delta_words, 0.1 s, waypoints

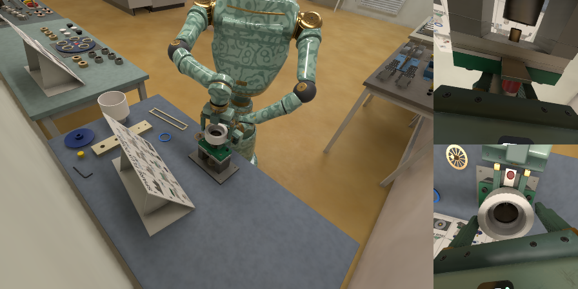R 41 588 626, 0 100 0, 93 0 -37, 106. L 43 657 628, -70 0 -71, 71 0 -70, 39. Base. Camera 792, 5 73 69, 100 -7 0

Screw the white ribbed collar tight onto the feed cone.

R near 1 ccw 20 close 40 L left 1 tipaway 0 close 10 B500500500
